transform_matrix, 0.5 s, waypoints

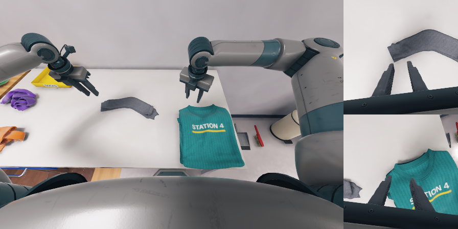R 518 -110 973, 15 -9 -98, -50 -87 0, 50. L 550 428 973, 17 0 -99, 0 -100 -1, 36. Base. Head 0 57. Camera 125 2 1428, 54 0 -84, 0 -100 0
right matrix: 0.852 -0.501 0.150 0.518 -0.493 -0.865 -0.089 -0.110 0.174 0.002 -0.985 0.973; gripper: 0.050
left matrix: 0.986 -0.005 0.168 0.550 -0.005 -1.000 0.004 0.428 0.168 -0.005 -0.986 0.973; gripper: 0.036
base: 0.000 0.000 0.000
head: 0.001 1.000

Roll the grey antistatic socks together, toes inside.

right matrix: 0.852 -0.501 0.150 0.518 -0.493 -0.865 -0.088 -0.112 0.174 0.001 -0.985 0.973
left matrix: 0.986 -0.001 0.170 0.549 -0.002 -1.000 0.005 0.426 0.170 -0.005 -0.985 0.974
base: -0.003 0.046 -0.002
head: -0.015 0.991
